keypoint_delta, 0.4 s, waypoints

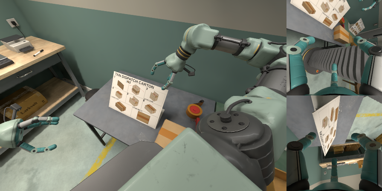R 99 381 456, -43 90 5, -76 -32 -57, 101, tips 0 -61 149, 50 29 147, -50 29 147. L -356 426 199, 79 50 35, 46 -87 20, 111, tips 0 64 147, 55 -32 146, -55 -31 147. Base. Head -38 48. Camera 763, 0 74 67, 100 0 0

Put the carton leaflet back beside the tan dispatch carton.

R500500500515507512485494489t500489500i509506501m490505501 L500500500498504499502496501t500500500i500500500m499500500 B500500500 E501500
